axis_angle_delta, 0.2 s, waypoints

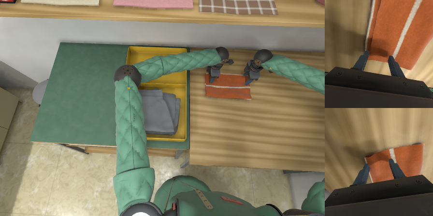R 826 -296 35, 0 0 -100, -100 0 0, 56. L 829 -78 35, -1 0 -100, -100 0 1, 56. Base. Camera 208 183 1046, 37 3 -93, 5 -100 -1

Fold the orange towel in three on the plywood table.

right position: -0.3 0.1 -0.7
left position: -0.3 0.1 -0.7
base: 0.0 0.0 0.0
